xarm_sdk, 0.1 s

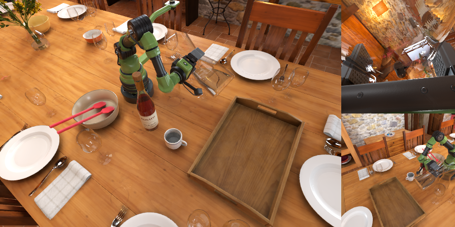R 308 80 1051, 9 100 -2, -37 2 -93, 84. Camera 608 -468 1519, -39 47 -79, 82 56 -8
arm.set_servo_cartesian([308.3, 80.3, 1050.6, -90.9, 21.9, -5.7])
arm.set_gripper_position(758)

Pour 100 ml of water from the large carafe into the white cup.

arm.set_servo_cartesian([308.5, 80.1, 1052.3, -90.0, 20.3, -5.4])
arm.set_gripper_position(669)
